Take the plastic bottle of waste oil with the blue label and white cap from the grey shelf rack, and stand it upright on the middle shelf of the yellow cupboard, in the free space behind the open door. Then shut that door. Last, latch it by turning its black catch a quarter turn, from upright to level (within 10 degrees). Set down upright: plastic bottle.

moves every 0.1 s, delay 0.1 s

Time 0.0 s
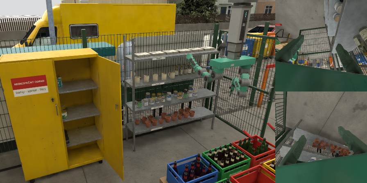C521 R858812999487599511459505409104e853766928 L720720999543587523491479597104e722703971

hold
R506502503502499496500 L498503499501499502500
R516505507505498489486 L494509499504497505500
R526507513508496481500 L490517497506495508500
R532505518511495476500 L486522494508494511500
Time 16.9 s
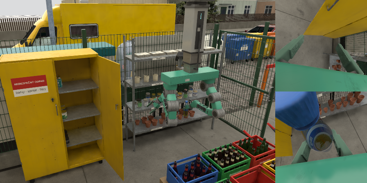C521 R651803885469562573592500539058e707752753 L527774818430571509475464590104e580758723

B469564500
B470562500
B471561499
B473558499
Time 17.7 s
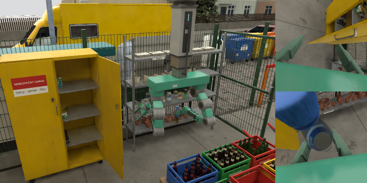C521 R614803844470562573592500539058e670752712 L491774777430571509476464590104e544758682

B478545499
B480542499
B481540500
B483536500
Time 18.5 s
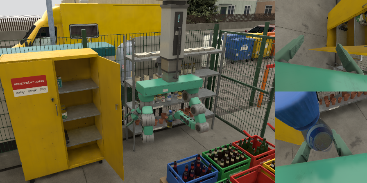C521 R591803817470562573592500538058e646752685 L467774750430571509476464590104e519758655

B491519500
B492516500
B494512499
B496509500
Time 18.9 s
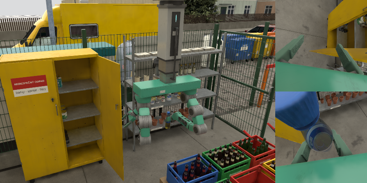C521 R584803810470562573592500538058e640752678 L460774744430571509476464590104e513758648

B498505500
B499503500
B500505500
B501511500
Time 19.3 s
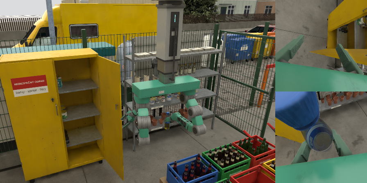C521 R582803808470562573592500538058e638752676 L458774741430571509476464590104e511758646

B502519500
B503527500
B504535500
B505542500
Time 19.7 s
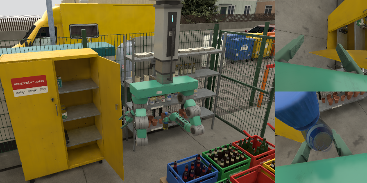C521 R576803806470562573592500538058e631752674 L452774740430571509476464590104e505758644

B506548500
B507553500
B507559500
B508563499
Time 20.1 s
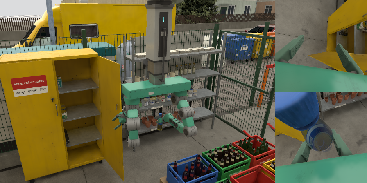C521 R558803801470562573592500538058e613752669 L434774735430571509476464590104e487758639

B508567499
B509571500
B509573500
B509576500
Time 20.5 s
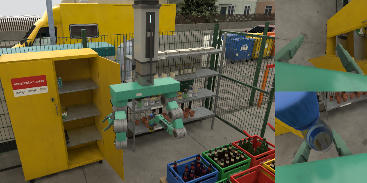C521 R532803794470562573592500538058e587752661 L408774727430571509476464590104e460758632

B509577500
B509576500
B509576500
B509574500
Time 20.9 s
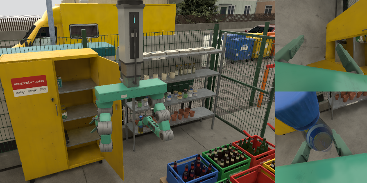C521 R501803785470562573592500538058e556752653 L377774719430571509476464590104e430758623

B509572500
B508569499
B508566499
B508563500
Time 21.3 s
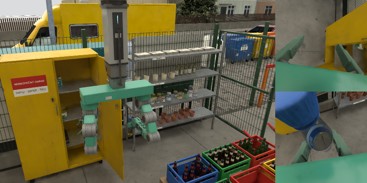C521 R469803776470562573592500538058e521752643 L345774710430571509476464590104e395758613

B507558500
B506551500
B505545500
B505539500
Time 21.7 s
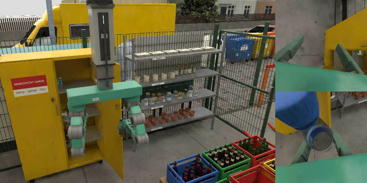C521 R449803771470562573592500538058e504752638 L325773704430571509476464590104e378758609

B504533500
B503526500
B502518500
B501510500
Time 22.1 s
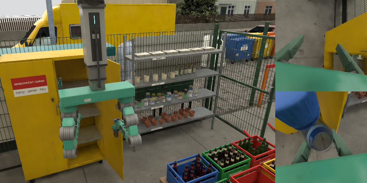C521 R435803767470562573592500538058e489752634 L310773700430571509476464590104e363758604

B502503500
B507502500
B515505500
B524509500
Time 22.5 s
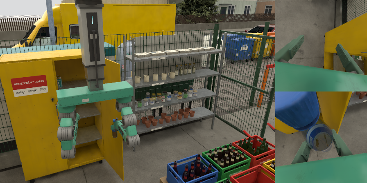C521 R433803767470562573592500538058e488752634 L309774700430571509476464590104e361758605

B532512500
B540514501
B547517501
B553519501
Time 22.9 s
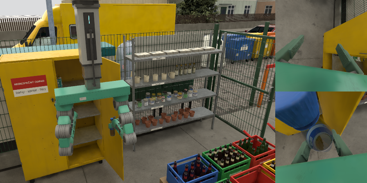C521 R425803776470562573592500538058e479752644 L300774710430571509476464590104e353758614

B558521500
B563523500
B567524501
B569525501
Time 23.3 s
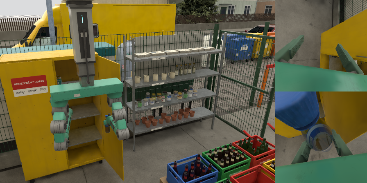C521 R408803794470562573592500538058e463752662 L284774728430571509476464590104e336758633

B570525501
B570525501
B570525501
B568525501
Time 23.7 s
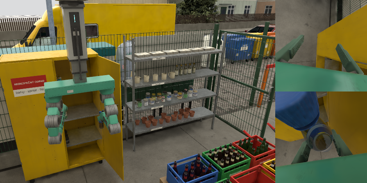C521 R387803817470562573592500539058e442752685 L263774750430571509476464590104e316758655

B565523500
B561522500
B555520501
B550518501
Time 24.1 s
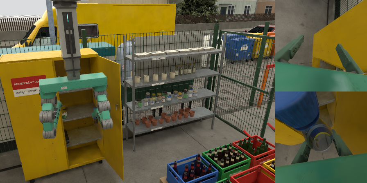C521 R365803841470561573592500539058e419752710 L241773774430571509476464590104e293758680

B544516501
B536513500
B528510500
B520507500
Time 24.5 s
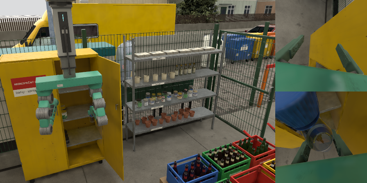C521 R353803853469562573592500539058e410752720 L230773786430571509475464590104e283758690

B511504500
hold
hold
hold
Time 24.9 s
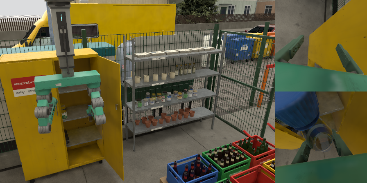C521 R350803857469562573592500539058e406752725 L226774790430571509475464590104e280758694

hold
hold
hold
R496500508
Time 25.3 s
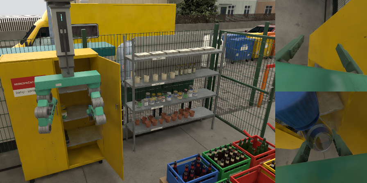C521 R350803857469562573592500539058e406752725 L226774789430571509475464590104e280758694

R490501518500499500500
R483501532500498500500
R478501542500498500500
R475502548500498500500
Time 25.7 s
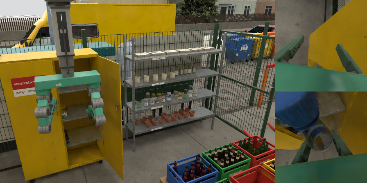C521 R347804863469562572592500540058e403757730 L226774789430571509475464590104e280758694

R473501550500497500500
R474502550500497500500
R474502551500497500500
R474502550500498500500
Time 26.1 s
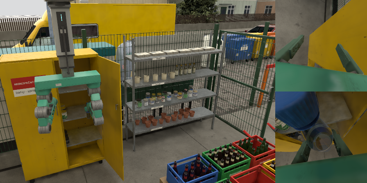C521 R335805884466562571590500544058e393769755 L226774789430571509476464590104e279758694

R473501551500498500500
R473502550500497500500
R473503550500497500500
R474503551500497500500
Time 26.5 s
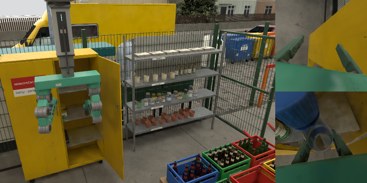C521 R326806901464562570589500546058e386771770 L226774789430571509476464590104e279758694

R474503550
R476505547500498500500
R478509542500498500500
R483514535
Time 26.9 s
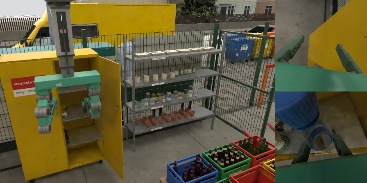C521 R316807920461562569587500549058e378770790 L226774790430571509476464590104e279758694

R487517528
R491517520
R494516514
R497510507
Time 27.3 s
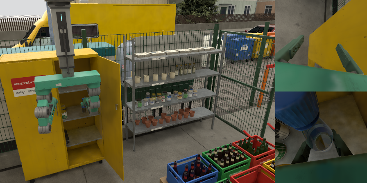C521 R310813932460562568586500550058e372766803 L226774789430571509476464590104e280758694

R499504503
R500500500
hold
hold
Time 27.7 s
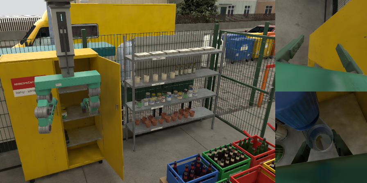C521 R309815934461562568587500550058e371765805 L226774789430571509475464590104e280758694

R500500500
R500502500
R500503500
R500504500
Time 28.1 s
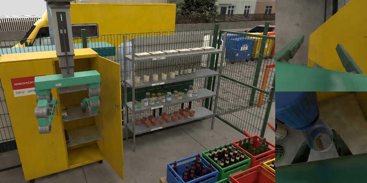C521 R309816934461562568587500550058e371765805 L226774789430571509475464590104e280758694

R500503500
R500503500
R500503500
R500504500
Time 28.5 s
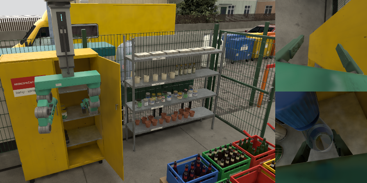C521 R309817934461562568587500550058e371765805 L226774789430571509475464590104e280758694

R500505500
R500499499
R501499499
hold
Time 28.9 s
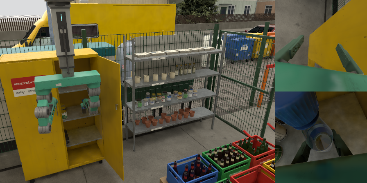C521 R309817934461562568587500550058e371765805 L226774790430571509475464590104e280758694

hold
hold
hold
R500500500500500500528
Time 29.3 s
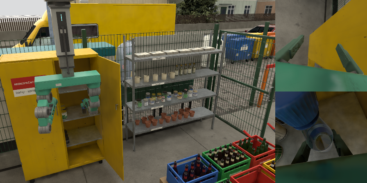C521 R309817934461562568587500550058e371765805 L226774789430571509475464590104e280758694

hold
hold
hold
hold
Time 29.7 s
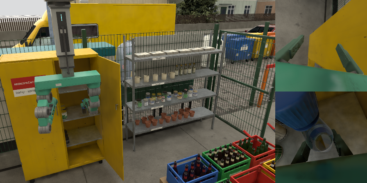C521 R309817934461562568587500550061e371765805 L226774789430571509475464590104e280758694

hold
hold
hold
R502500497
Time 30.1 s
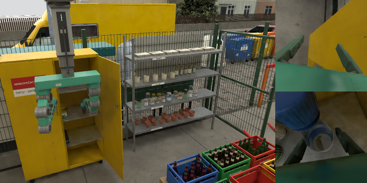C521 R309817934461562568587500550086e371765805 L226774789430571509475464590104e280758694

R506498490
R511497481
R516495472
R519493466501500500460
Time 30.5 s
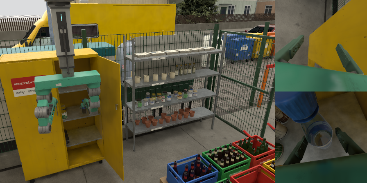C521 R311816931461562568587500550086e373767801 L226774790430571509475464590104e280758694

R520490462501500500460
R520487459500501500460
R520483456500502500500
R520479453500503500460
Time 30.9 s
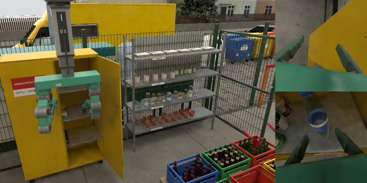C521 R319813917461562568587500550079e380771786 L226774789430571509475464590104e280758694

R520479451500503500460
R520478451500503500460
R520478452500503500460
R520478452500503500460
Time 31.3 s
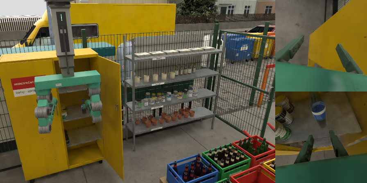C521 R327805898464562570589500546044e388771768 L226774789430571509475464590104e280758695

R519480454500503500465
R517482459500503500500
R513486469
R508491480500502501500
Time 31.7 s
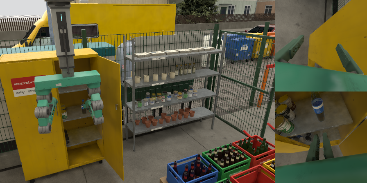C521 R335796879467562572591500542003e398765748 L226774789430571509475464590104e280758694

R504496490
hold
hold
hold
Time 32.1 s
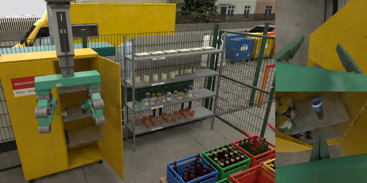C521 R337794875467561572591500541000e399763745 L226774789430571509475464590104e280758694

B499501500
B495505500
B488511500
B480519500
